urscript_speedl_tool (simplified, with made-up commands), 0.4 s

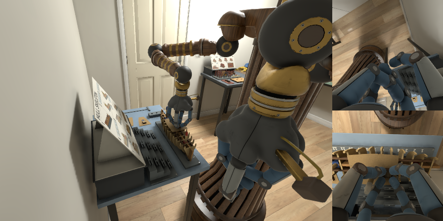R 89 496 742, 0 100 0, -35 0 -94, 18, tips 0 -18 176, 20 -1 177, -1 19 177, -21 -1 177. L 161 289 212, 1 100 0, -73 1 -68, 6, tips 0 19 168, -25 0 113, -1 -7 177, 15 0 151. Base. Camera 645, 2 49 87, 100 -4 0

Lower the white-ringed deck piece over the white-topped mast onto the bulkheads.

right: speedl(in_tool([0.000, 0.000, 0.064, 0.00, 0.00, 0.00]), a=5)
right: rq_move(251)
right: set_thumb([0.000, 0.000, 0.000])
right: set_index([0.000, 0.000, 0.000])
right: set_middle([0.000, 0.000, 0.000])
right: set_ring([0.000, 0.000, 0.000])
left: speedl(in_tool([0.000, 0.000, 0.000, 0.00, 0.00, 0.00]), a=5)
left: rq_move(250)
left: set_thumb([0.000, -0.004, -0.004])
left: set_index([0.000, 0.000, 0.000])
left: set_middle([0.000, 0.000, 0.000])
left: set_ring([0.000, 0.000, 0.000])
set_base([0.000, 0.000, 0.000])
